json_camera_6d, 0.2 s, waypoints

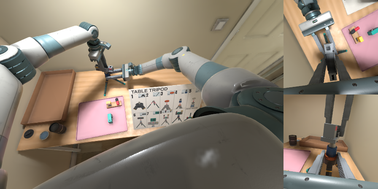R -257 -144 849, -99 15 7, -10 -87 49, 40. L -257 -184 776, 0 48 88, -15 87 -48, 32. Base. Camera 1611, 0 -49 -87
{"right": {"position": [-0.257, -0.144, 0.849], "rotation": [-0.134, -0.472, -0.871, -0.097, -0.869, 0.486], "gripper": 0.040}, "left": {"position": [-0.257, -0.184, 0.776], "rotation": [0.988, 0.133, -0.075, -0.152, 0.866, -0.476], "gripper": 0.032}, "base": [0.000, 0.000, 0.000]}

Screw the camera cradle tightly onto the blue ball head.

{"right": {"position": [-0.257, -0.143, 0.849], "rotation": [-0.137, -0.469, -0.873, -0.100, -0.870, 0.483], "gripper": 0.031}, "left": {"position": [-0.258, -0.184, 0.776], "rotation": [0.901, 0.378, -0.212, -0.434, 0.789, -0.435], "gripper": 0.025}, "base": [0.000, 0.000, 0.000]}
